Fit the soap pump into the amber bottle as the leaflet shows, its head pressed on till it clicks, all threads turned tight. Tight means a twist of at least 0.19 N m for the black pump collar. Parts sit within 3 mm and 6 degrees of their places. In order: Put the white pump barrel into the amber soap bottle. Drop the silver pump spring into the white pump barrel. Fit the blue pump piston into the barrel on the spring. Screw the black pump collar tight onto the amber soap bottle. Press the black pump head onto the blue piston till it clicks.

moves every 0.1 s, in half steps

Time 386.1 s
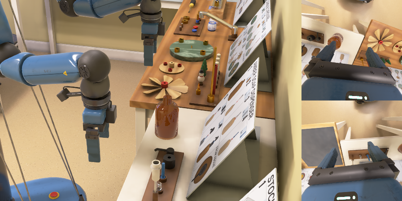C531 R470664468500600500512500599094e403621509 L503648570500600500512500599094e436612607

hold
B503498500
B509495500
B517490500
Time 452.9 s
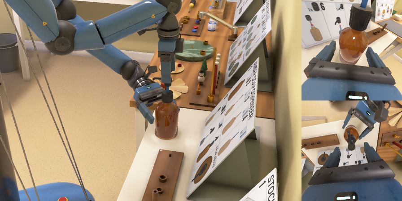C531 R517650546504600501520498598080e440611525 L515689548552534422417500444094e422623615

R506438502505500478500 L456472562
R504446501505500478500 L460474557
R504458501506500481500 L468478547
R504472500505500487500 L478486532
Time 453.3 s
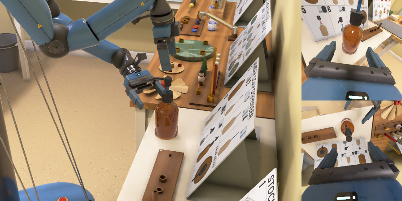C531 R518638546520598505519491598094e436613524 L506684561552534422417500444094e407624619

R504482500503500493500 L488492519
L494496509
hold
hold
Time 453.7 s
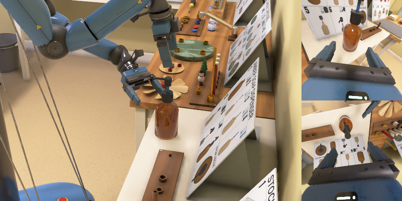C531 R518636546523597507519489598094e436614523 L505683563552534422417500444094e405624620

hold
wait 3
L499498502
hold
hold
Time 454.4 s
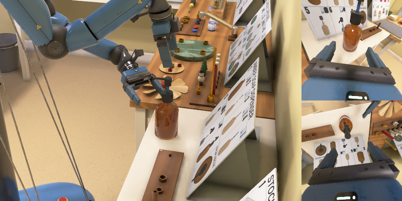C531 R518636546523597507519489598094e436614523 L505683564552534422417500444094e404624620

hold
hold
hold
hold
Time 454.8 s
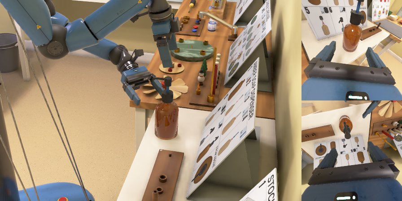C531 R518636546523597507519489598094e436614523 L504682564552534422417500444094e404624620

hold
hold
hold
hold
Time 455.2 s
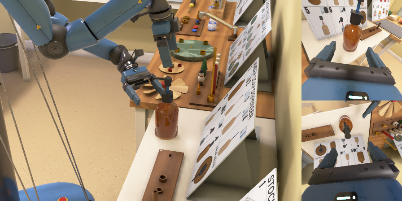C531 R518636546523597507519489598094e436614523 L505683564552534422417500444094e404624620

done
